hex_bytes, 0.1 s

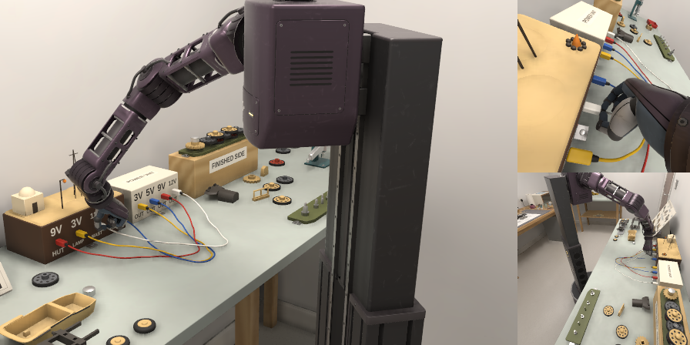R -364 627 1395, -32 94 14, 71 14 69, 0, tips 12 31 90, 16 46 92, 6 38 54, -8 35 49, -18 34 44. Base. Camera 664, 0 32 95, 100 -2 0

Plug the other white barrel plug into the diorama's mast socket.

7F3803800800800800E348037E28037FB81F8007FA7F881D8008008008037FD812800800800
